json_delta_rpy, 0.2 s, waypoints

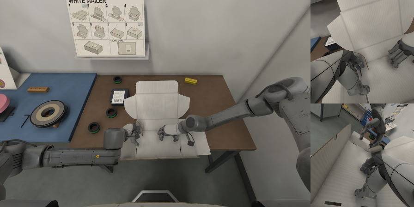R 461 -77 18, 1 0 -100, 23 97 1, 60, tips 12 13 134, 25 89 135, 7 89 135, -11 89 132. L 449 98 61, -10 -33 -94, -98 -10 14, 59, tips 13 -13 134, 24 -88 136, 7 -89 135, -11 -89 131. Base. Head 0 52. Camera 126 1 780, 62 0 -78, 0 -100 0

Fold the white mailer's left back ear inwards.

{"right": {"position": {"x": -1.3, "y": -0.3, "z": -13.6}, "rotation": {"roll": 1.0, "pitch": 0.0, "yaw": 0.2}, "grip": 0.43, "thumb": {"thumb_x": 0.9, "thumb_y": 6.6, "thumb_z": 0.5}, "index": {"index_x": 0.0, "index_y": 0.3, "index_z": 0.1}, "middle": {"middle_x": 0.0, "middle_y": 1.1, "middle_z": 1.1}}, "left": {"position": {"x": 22.0, "y": -35.3, "z": -12.5}, "rotation": {"roll": 0.0, "pitch": 0.0, "yaw": 10.1}, "thumb": {"thumb_x": -0.1, "thumb_y": -0.6, "thumb_z": 0.0}, "index": {"index_x": 1.0, "index_y": 1.1, "index_z": -0.9}, "middle": {"middle_x": 0.6, "middle_y": -0.4, "middle_z": 0.4}, "ring": {"ring_x": 0.0, "ring_y": 0.1, "ring_z": 0.0}}, "head": {"pan": -0.1, "tilt": 0.0}}
